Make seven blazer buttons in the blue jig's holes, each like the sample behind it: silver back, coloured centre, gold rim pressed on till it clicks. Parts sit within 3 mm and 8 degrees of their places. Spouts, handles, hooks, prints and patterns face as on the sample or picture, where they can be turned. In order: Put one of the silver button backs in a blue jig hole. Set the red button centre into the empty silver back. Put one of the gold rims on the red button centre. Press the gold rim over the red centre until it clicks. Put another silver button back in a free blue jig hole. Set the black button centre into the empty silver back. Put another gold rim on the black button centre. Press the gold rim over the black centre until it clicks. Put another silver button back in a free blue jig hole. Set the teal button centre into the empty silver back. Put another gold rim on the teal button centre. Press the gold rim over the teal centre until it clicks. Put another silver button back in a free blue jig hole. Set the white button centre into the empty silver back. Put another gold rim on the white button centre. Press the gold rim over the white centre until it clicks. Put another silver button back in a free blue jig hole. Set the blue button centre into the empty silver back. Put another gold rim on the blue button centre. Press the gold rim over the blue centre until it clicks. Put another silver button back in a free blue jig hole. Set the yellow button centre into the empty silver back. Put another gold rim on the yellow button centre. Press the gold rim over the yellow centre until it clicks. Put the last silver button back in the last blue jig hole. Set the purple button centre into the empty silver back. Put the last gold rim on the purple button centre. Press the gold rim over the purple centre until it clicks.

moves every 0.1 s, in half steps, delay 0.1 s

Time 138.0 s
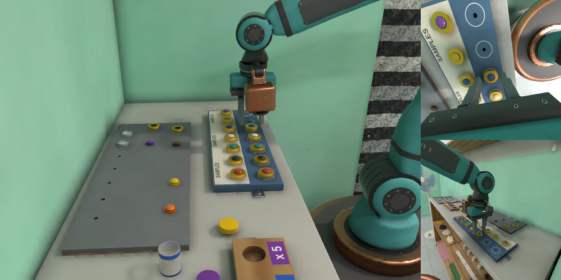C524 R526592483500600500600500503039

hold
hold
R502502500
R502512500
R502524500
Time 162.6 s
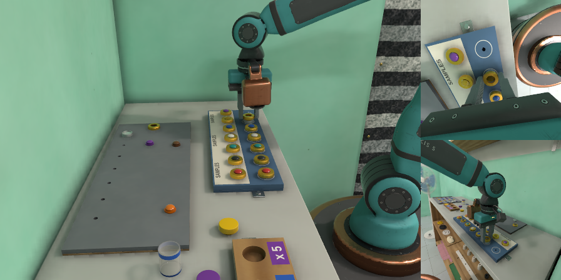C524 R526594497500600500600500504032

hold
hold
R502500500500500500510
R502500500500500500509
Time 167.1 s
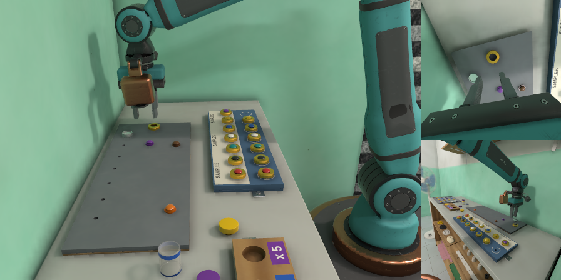C524 R456587481501600500600499503037

R440514486
R466508493
hold
hold
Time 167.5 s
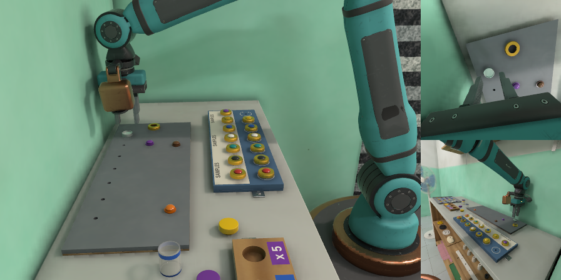C524 R446589479501600500600499503037

hold
hold
R500518500
R498534502
R498542502
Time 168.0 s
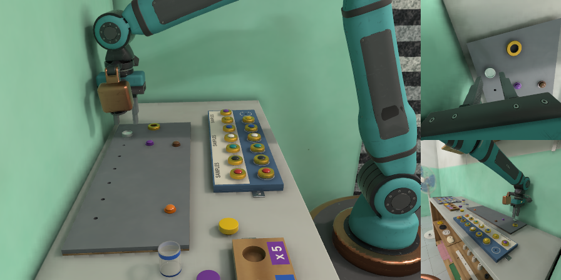C524 R446590479500600500600500504037

R498538502
R500526500
R502518500
R502510500
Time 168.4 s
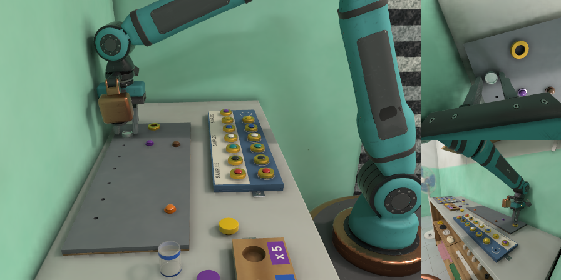C524 R445596479500600500600500504037

hold
hold
R502498500500500500463
hold
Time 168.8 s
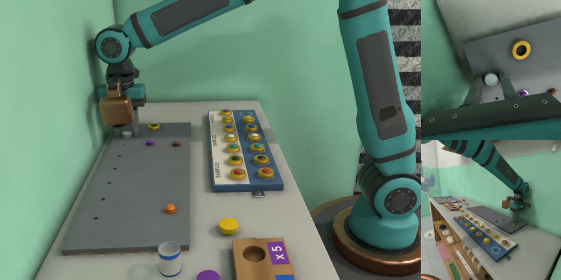C524 R445598479500600500600500504037

hold
hold
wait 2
R502474500
R504452502
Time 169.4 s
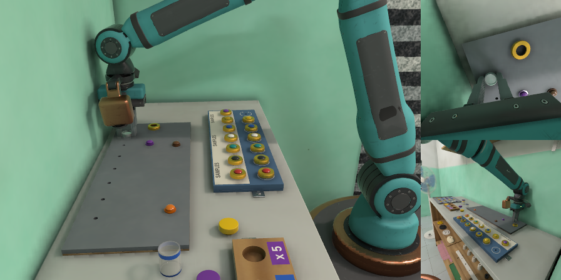C524 R445598479500600500600500504026

R522432509
R545430520
R579442533
R606460544
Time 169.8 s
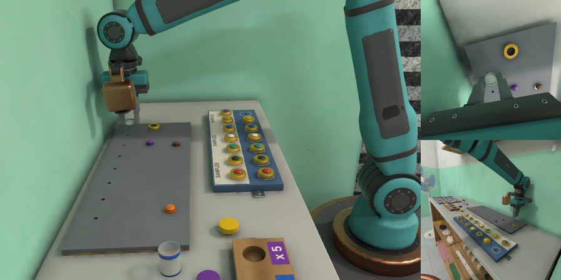C524 R449588481500600500600500504026

R624478552
R632488555
R634494555
R636498555
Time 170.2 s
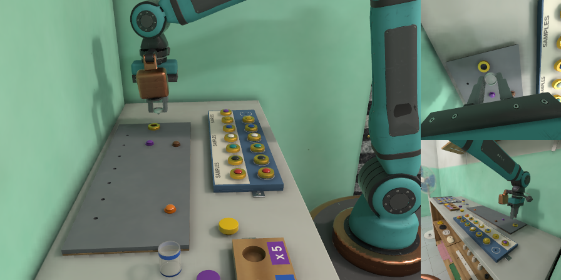C524 R468585489500600500600500504026

R636498555
R634498555
R634498555
R634498555
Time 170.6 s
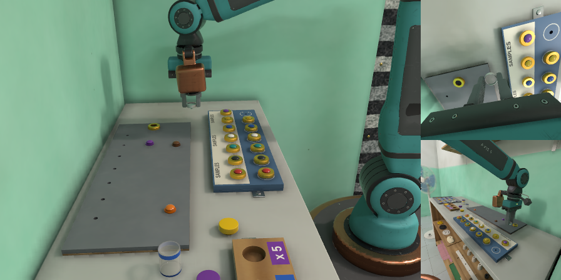C524 R489585498500600500600500504026

R634500555
R632504555
R624510551
R610514546
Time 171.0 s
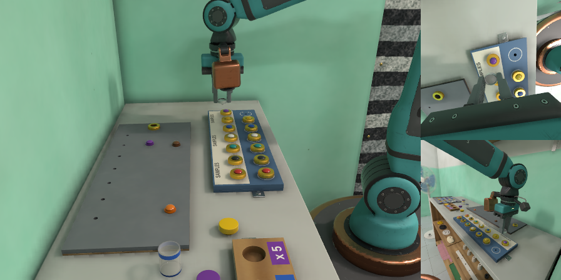C524 R511585507500600500600500504026

R587518535
R561520526
R535516515
R518508507
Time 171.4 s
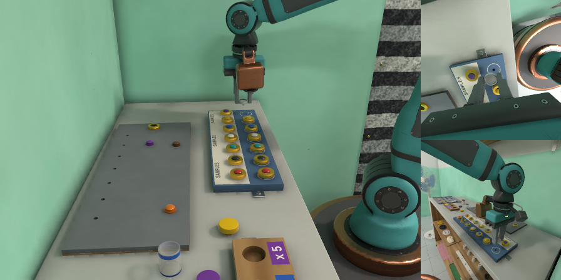C524 R524588512500600500600500504026

hold
R504498500
hold
hold
R502514500
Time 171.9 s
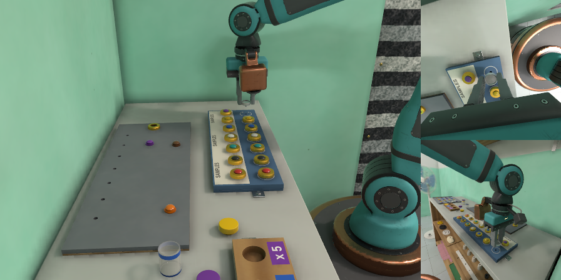C524 R525589513500600500600500504026

R502530498
R502538498
R502534498
R502526500
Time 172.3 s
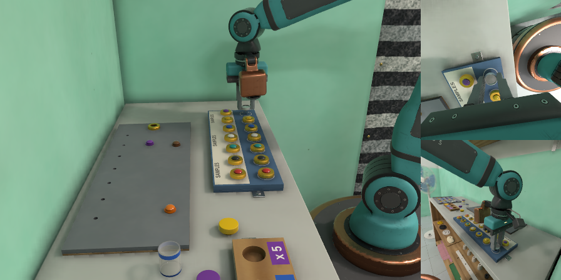C524 R525594513500600500600500504026

R502518500
hold
hold
hold
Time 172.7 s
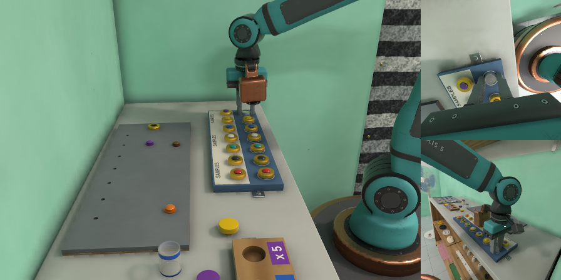C524 R525597513500600500600500504026

hold
R502500500500500500510
hold
hold
hold
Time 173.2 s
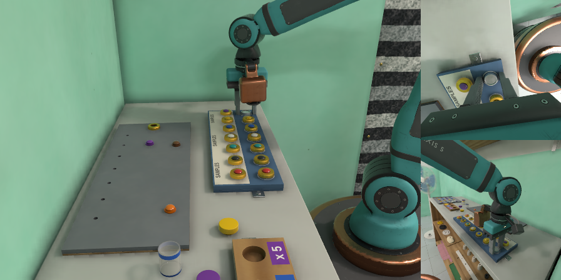C524 R525597513500600500600500504036

R502488498
R502472498
R490454492
R473444479
R445446458
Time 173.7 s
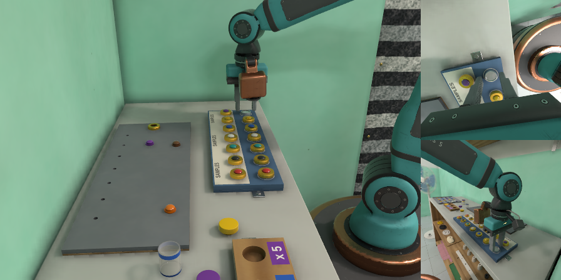C524 R525592512500600500600500504036

R418460437
R399474420500500502489
R387486412
R383494408
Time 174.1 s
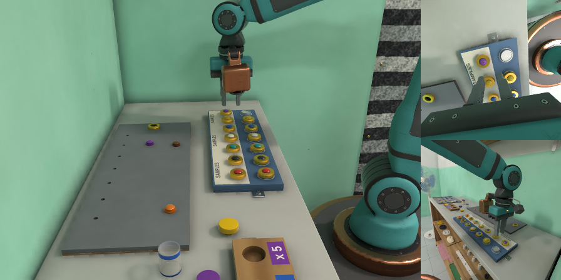C524 R512586503500600501600500503025

R381498406
R379498406498500500500
R379498406
R379500408
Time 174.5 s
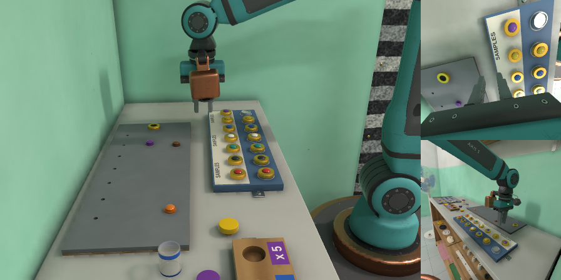C524 R493586488500600501600500503025

R381502408
R385504412
R395506418
R412510431
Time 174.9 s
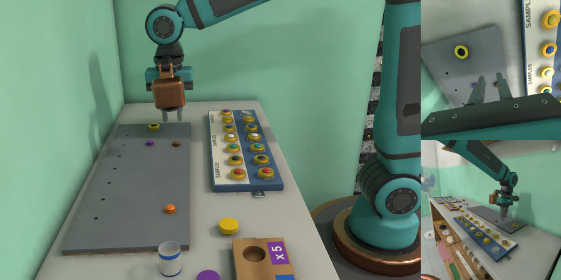C524 R474586474501600500600499503025

R434512448
R457510467
hold
hold
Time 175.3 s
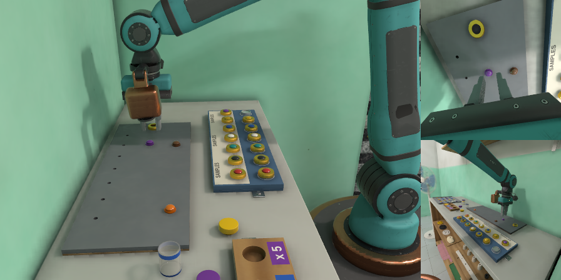C524 R463588465501600500600499503025

hold
hold
R498516502
R496534502
R498542502
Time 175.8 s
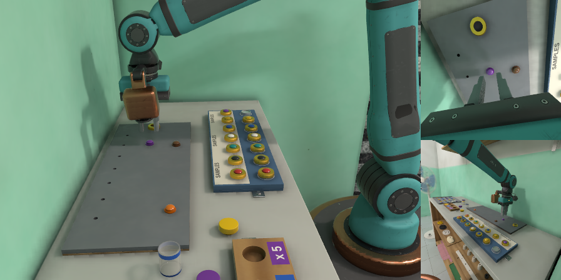C524 R462589465500600500600500503025

R500538500
R502528500
R502518500
hold
